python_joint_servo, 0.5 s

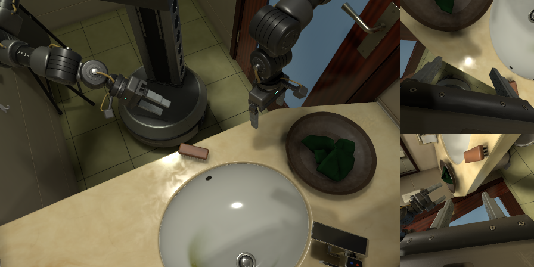R joints 70 2 -84 94 -33 -12 -16, 451 237 931, 2 87 -48, -1 -48 -88, 60. L joints 135 74 -137 118 -84 -4 5, 403 549 941, 12 19 -97, 83 -56 0, 100. Torso joints 690. Camera 826 455 1656, -40 -11 -91, -23 97 -1
right.servo_j([1.228, 0.043, -1.468, 1.639, -0.580, -0.204, -0.275])
right.gripper.move(0.060)
left.servo_j([2.363, 1.299, -2.392, 2.061, -1.462, -0.077, 0.095])
left.gripper.move(0.100)
torso.move(0.690)

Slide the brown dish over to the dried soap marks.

finish()
